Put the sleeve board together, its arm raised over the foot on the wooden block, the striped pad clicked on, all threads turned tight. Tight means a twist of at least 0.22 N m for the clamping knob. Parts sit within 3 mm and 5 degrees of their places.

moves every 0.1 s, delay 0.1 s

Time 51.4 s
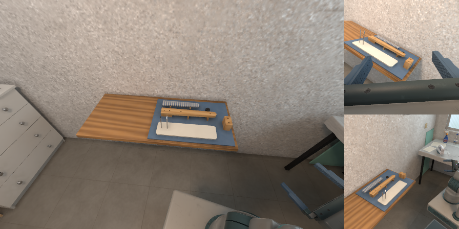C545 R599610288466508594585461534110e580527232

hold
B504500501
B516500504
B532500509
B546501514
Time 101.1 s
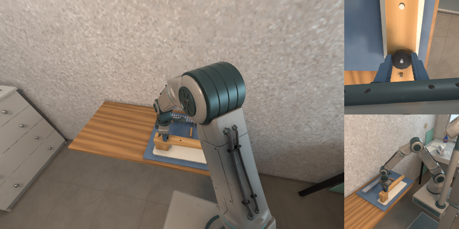C546 R490658357500600500481500402033e515538299

R501501499499560499500
R501501499499558499500
R501501499499545499500e484503493
R500501499500531499500
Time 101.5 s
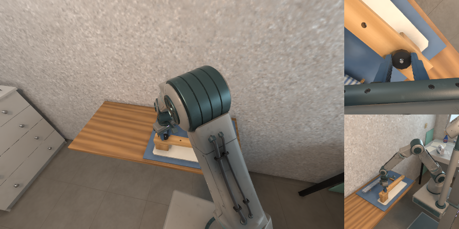C546 R490658357500600500415500447033e509539295

R500501499500522499500
R500501499499520499500
R500501499499519499500
R500501499499519499500
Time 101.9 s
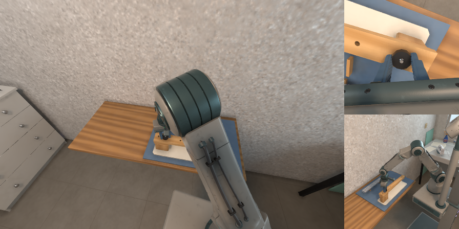C546 R490658357499600500402499482033e505540294

R500501499499520499500
R500501499499520499500
R500501499499520499500
R500501499499520499500
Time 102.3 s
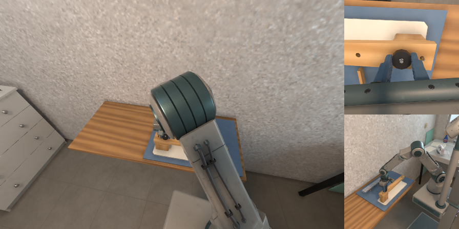C546 R490658357499600501400499510033e503540293

R500501499499520499500
R500501499499522499500
R500501499499535499500e484507494
R500501499498547499500
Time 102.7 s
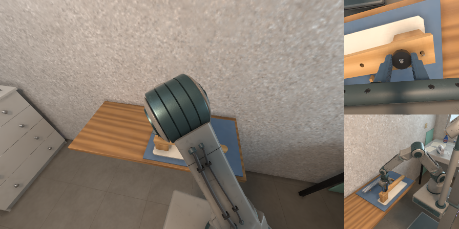C546 R490658357499600501407499538033e500541291

R500501499498543499500
R500501499498530499500
R500501499498522499500
R500501499498520499500
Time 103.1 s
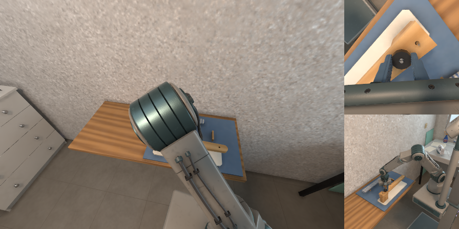C545 R490658357499600501441499580033e495543289

R500501499498520499500
R500501499498522499500
R500502499498535499500
R500502499498547499500e480513495
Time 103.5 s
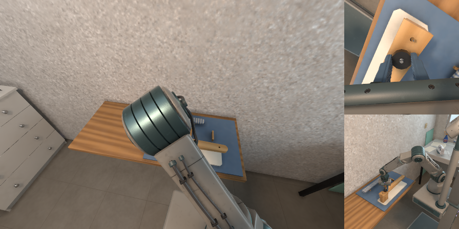C546 R490658357500600501466499594033e492545288

R500502499498543499500
R500502499498530500500
R500502499498522500500
R500502499498520500500
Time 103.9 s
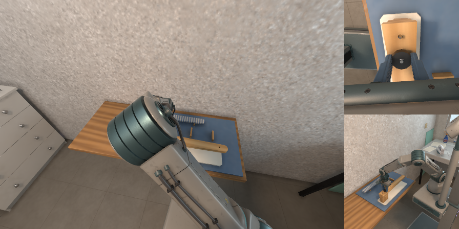C545 R490658357500600501520499598033e486548285

R500502499498520500500
R500502499499522500500
R500502499499536500500e487512497
R501502499499550500500
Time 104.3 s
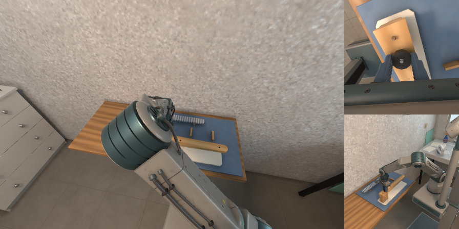C546 R490658357501600501547499588033e483550284

R501502499499558500500
R501502500499556500500e481519496
R501502500499538500500
R501502500499516500511
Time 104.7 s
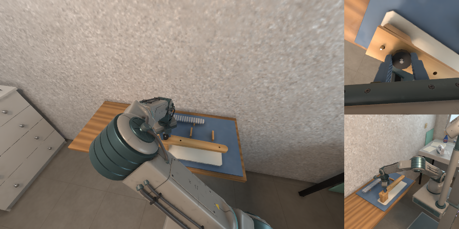C546 R490657357500600501594500535033e476556282

hold
hold
hold
R500500500500496500500
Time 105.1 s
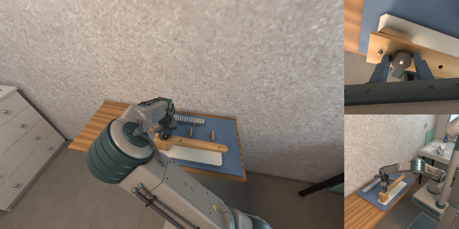C546 R490658357500600500598500521044e475558282

R500500500500477500500
R500500500500455501500
R500499500500442501500
R501499500500440501500e519484507
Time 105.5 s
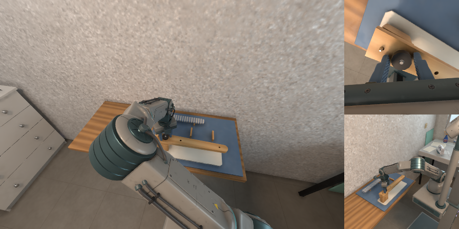C546 R490658357500600500587500549044e478555283

R500499500500440501500
R500500499500440501500
R500499500500439501500
R500499500500439501500
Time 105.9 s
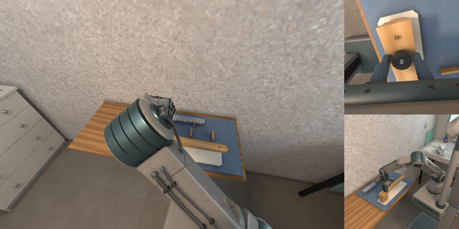C546 R490658357500600500522500598044e486549286

R500499500500440501500e519489508
R500500500500440501500
R500500500500440501500
R500499500500440501500
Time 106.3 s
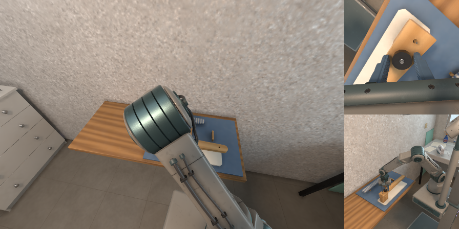C546 R490658357500600500442500581044e494544289

R501499500500440501500
R500500499500440501500e517494507
R500500500500440501500
R500500500500440500500
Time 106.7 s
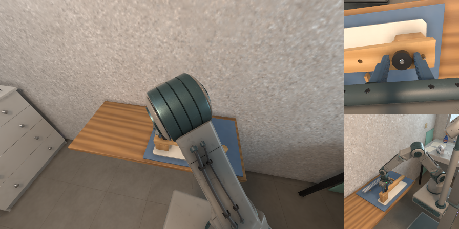C546 R490658357500600500401500511044e502541293

R500499500500440501500
R500499500500440501500
R500499500500440501500
R500500500500442500500e514498507
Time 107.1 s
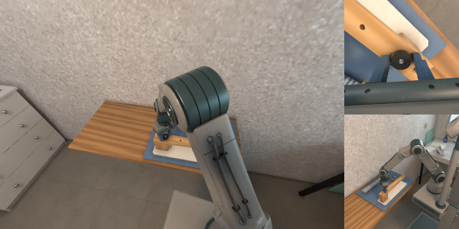C546 R490658357500600500425500434044e510539296

R500500500500455500500
R500500500500470501500
R500499500500479501500
R501499500500480500500
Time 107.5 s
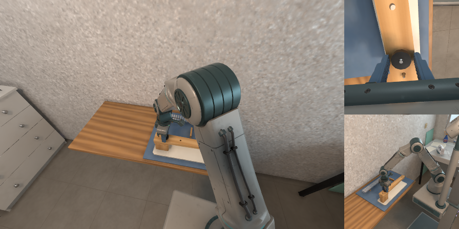C545 R490658357500600500480500402044e515539299

R500500500500480500500
R500500500500478500500
R501500500500465501500
R500500500500451501500
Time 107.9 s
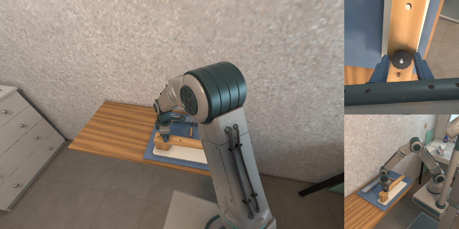C546 R490658357500600499508499400044e517538300

R500500500500442501500e514500507
R500500500501444500500
R500499500501463500500
R500499500500485500500
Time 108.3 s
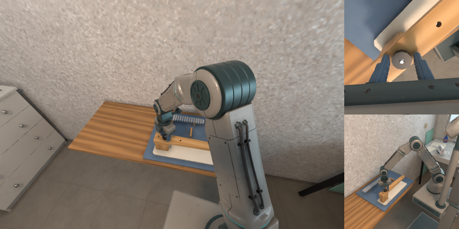C546 R490658357500600500573500431044e522538302

hold
R500501500500500500500
hold
hold
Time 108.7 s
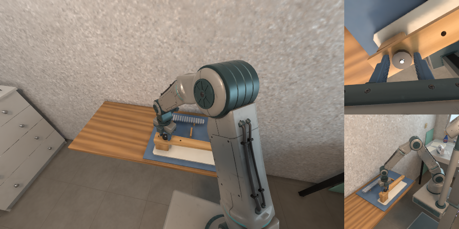C546 R490658357500600500581500442044e524539303

R500499500500500500460
R500499499500500500460
R500499500500500500467
hold
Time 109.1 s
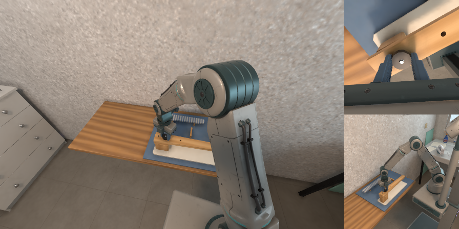C546 R490658357500600500581500442033e524539303

R500499500500513500500
R500500500500535500500
R500500499500553500500
R500500499500559500500
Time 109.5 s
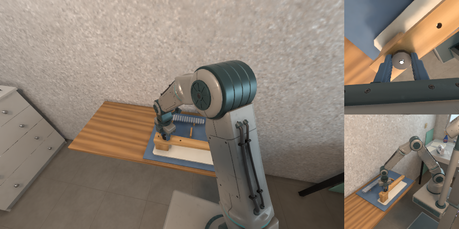C545 R490658357500600500560500420033e522539302

R500500499500560500500
R500500499500560499500e480501490
R500500500500560499500
R500500500499560499500
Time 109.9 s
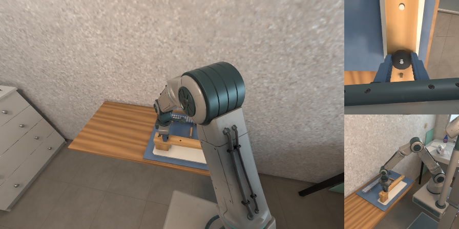C546 R490658357500600500481500402033e516538299

R500500500500560500500
R500501500500561499500
R500501500500552499500e482504492
R500501500500537499500
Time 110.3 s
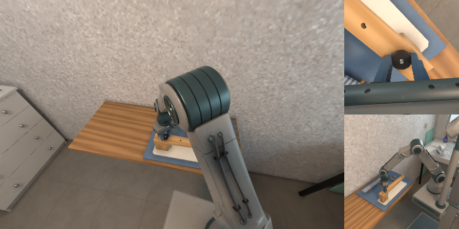C545 R490658357500600500415500448033e509539296

R500501500500525499500
R500501500500521500500
R500501500500520499500
R500501500500520499500
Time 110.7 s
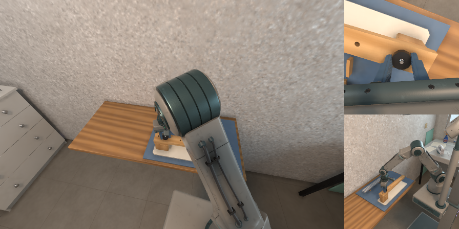C545 R490658357500600500402500482033e505540294

R500501500500519500500
R500501500500519500500
R500501500500520499500
R500501500500520499500
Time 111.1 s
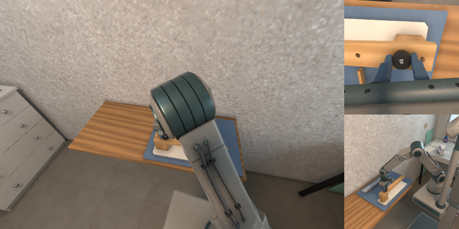C545 R490658357500600500400500509033e503541293

R500501500500520500500e490503496
R500501500499520500500
R500501500499528499500
R500501500499543499500
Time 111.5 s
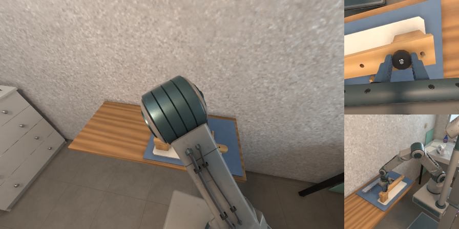C545 R490658357499600500407500538033e499542292

R501501500500555499500
R501501500499560499500
R501501500499552499500
R501501499499537499500e483510494
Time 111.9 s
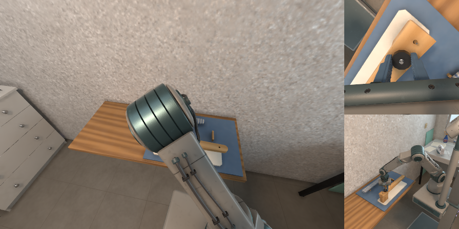C545 R490658357499600500457499590033e494544289

R501501499499525499500
R501501499499520499500
R501501499499520499500
R501502499499520499500
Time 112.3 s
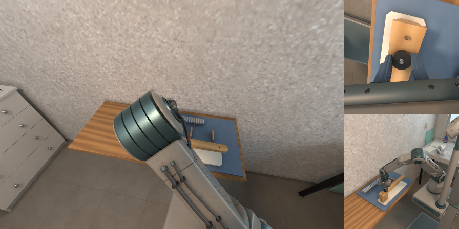C545 R490658357499600501492499600033e489546287

R501502499498528499500
R501502499498543499500
R501502499498555499500
R501502499498560499500e478518493
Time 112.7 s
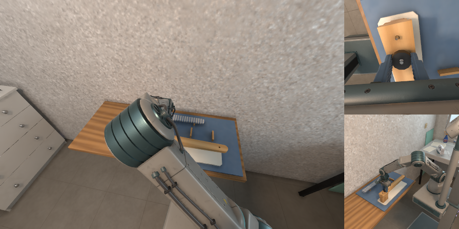C546 R490658357500600501539499592033e485549285

R501502499498560499500
R501502499499560499500
R501502499499548499500
R501502499499526499500
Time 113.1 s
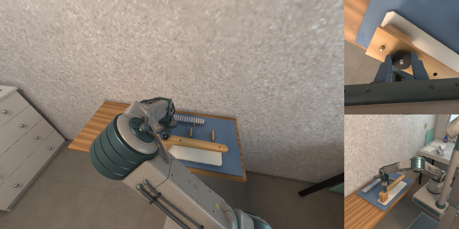C546 R489658357500600500594500534033e477555282

R501502499499508500511
hold
hold
hold
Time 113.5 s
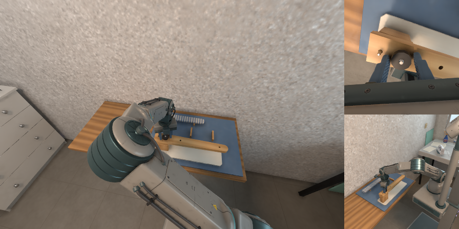C546 R490658357499600500598501521044e475557282

R501500500500487500500e501499500
R501500500500465500500
R500500500500447500500
R500499500500441501500
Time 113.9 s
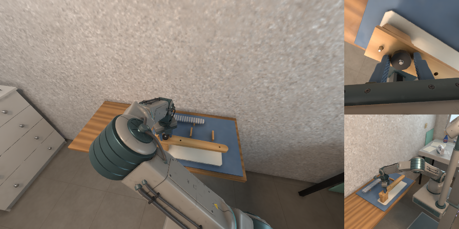C546 R490658357500600500587500549044e476556283

R500499500500440501500
R500499500500440501500e519485507
R500499500501440501500
R500500499500440501500
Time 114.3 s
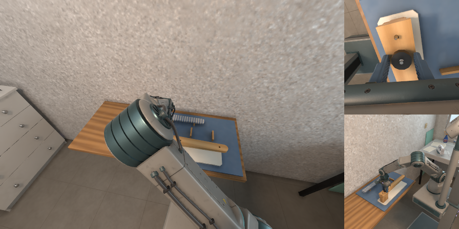C546 R490658357500600500522500598044e484550286

R500499500500439501500
R500499500500439501500e519490509
R500499500500440501500
R500500499500440501500
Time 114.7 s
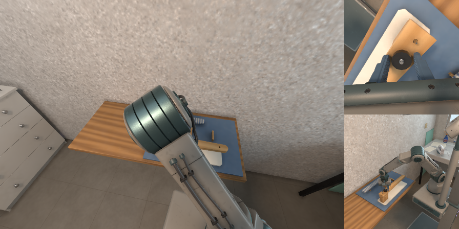C546 R490658357500600500442500581044e493545289

R501500500500440501500
R501499500500440501500
R500499500500440501500
R499499500500440501500e516496507
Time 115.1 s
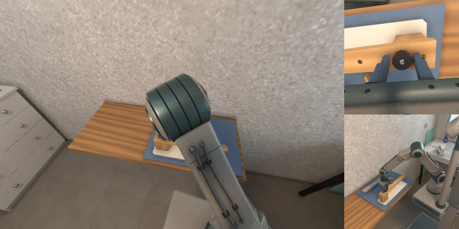C546 R490658357500600500401500511044e501541292

R500500500500440500500
R500500500501440500500
R500500500500448501500
R501500500500463501500
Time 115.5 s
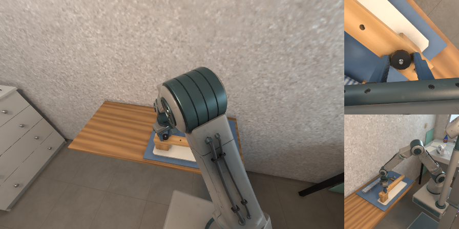C546 R490658357500600500425500434044e508539295

R500500500500475500500
R500499500500480500500
R500499500500480500500
R501500500500480500500
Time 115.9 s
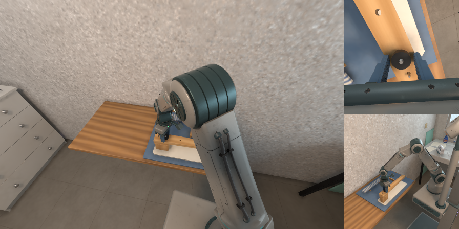C545 R490658357500600500453500412044e512539297

R500500500500472500500
R500500500500458501500
R500499500500446501500e514499507
R501500500500441501500
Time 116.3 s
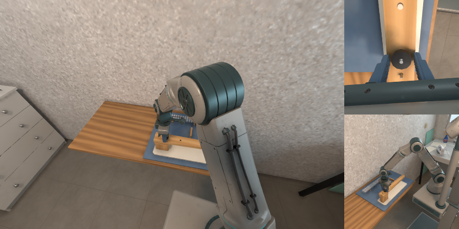C546 R490658357500600500499500400044e516538299

R500500500500439500500
R500500500500439500500
R500499500500452501500
R500499500500475501500
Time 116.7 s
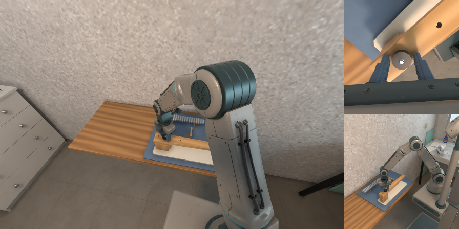C546 R490658357501600500573499432044e522539302

hold
hold
R500500500500500500460
R501500500500500500460
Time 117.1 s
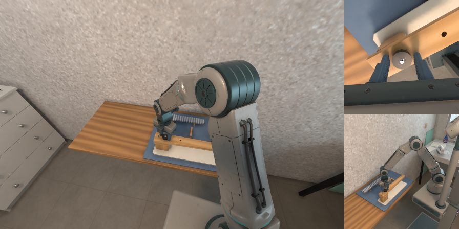C546 R490658357500600500581500442043e524539303

R500500500500500500466
hold
R500500500500504500500
R500500500500524500500e490499495
R500500500500545500500
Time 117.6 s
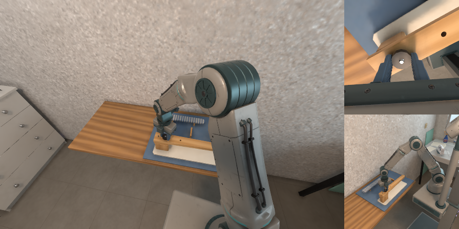C546 R490658357500600499581500441033e524539303

R500501500500557499500
R500501500500560499500
R500501500500560499500
R500501500500560499500
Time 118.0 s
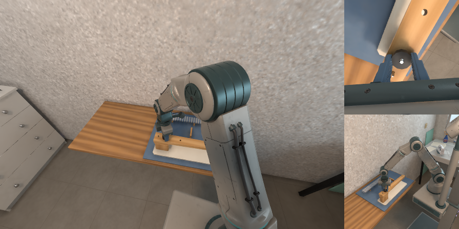C545 R490658357500600500523500403033e518538300

R500501499500560499500e480502491
R500501499500560499500
R500501499500560499500
R501501499500558499500
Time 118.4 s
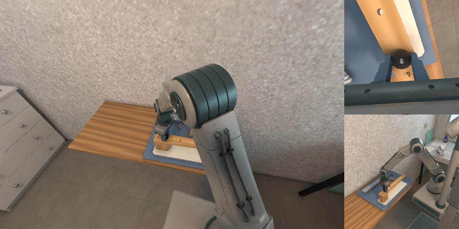C546 R490658357500600500444500417033e511539297

R501501499500545499500
R500501499499530499500e487504495
R500501499499521499500
R500501499499520499500
